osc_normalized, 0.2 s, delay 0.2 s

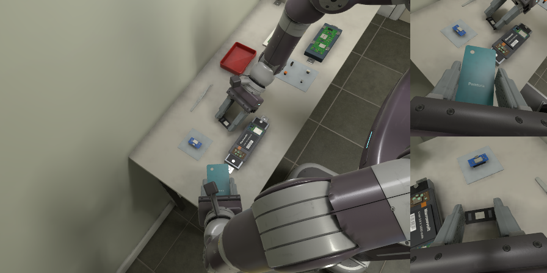R 492 84 21, 24 73 -64, 95 -31 0, 49. L 396 286 98, 43 -63 -64, -83 -56 -1, 57. Base. Camera 282 444 836, 27 -32 -91, -85 -53 -6

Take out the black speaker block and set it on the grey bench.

[0.000, 0.000, 0.000, 0.000, 0.000, 0.000, -0.28, 0.000, 0.000, 0.000, 0.000, 0.000, 0.000, 0.00, 0.000, 0.000, 0.000]
